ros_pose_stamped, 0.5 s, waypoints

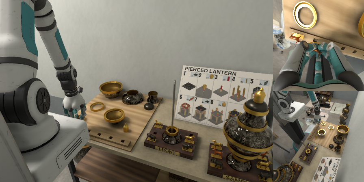R 380 149 83, 0 0 -100, -61 -79 0, 10, tips 0 -15 146, 10 -4 145, 7 10 145, -7 9 145, -15 -4 146. Base. Camera -187 -435 641, 80 36 -48, 38 -92 -5
pose: {position: {x: 0.3796, y: 0.1491, z: 0.0825}, orientation: {x: 0.947, y: -0.322, z: 0.000, w: 0.002}}
gripper: {position: 0.0097}
thumb: {thumb_x: 0.0000, thumb_y: -0.0150, thumb_z: 0.1460}
index: {index_x: 0.0101, index_y: -0.0038, index_z: 0.1450}
middle: {middle_x: 0.0070, middle_y: 0.0097, middle_z: 0.1452}
ring: {ring_x: -0.0071, ring_y: 0.0092, ring_z: 0.1452}
little: {little_x: -0.0153, little_y: -0.0036, little_z: 0.1463}
base: {forward: 0.0000, left: 0.0000, turn_left: 0.000}

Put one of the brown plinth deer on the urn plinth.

pose: {position: {x: 0.3832, y: 0.1419, z: 0.0941}, orientation: {x: 0.949, y: -0.316, z: -0.002, w: 0.002}}
gripper: {position: 0.0068}
thumb: {thumb_x: 0.0000, thumb_y: -0.0125, thumb_z: 0.1449}
index: {index_x: 0.0086, index_y: -0.0026, index_z: 0.1447}
middle: {middle_x: 0.0063, middle_y: 0.0083, middle_z: 0.1446}
ring: {ring_x: -0.0061, ring_y: 0.0084, ring_z: 0.1446}
little: {little_x: -0.0109, little_y: -0.0050, little_z: 0.1444}
base: {forward: -0.0001, left: 0.0002, turn_left: 0.000}
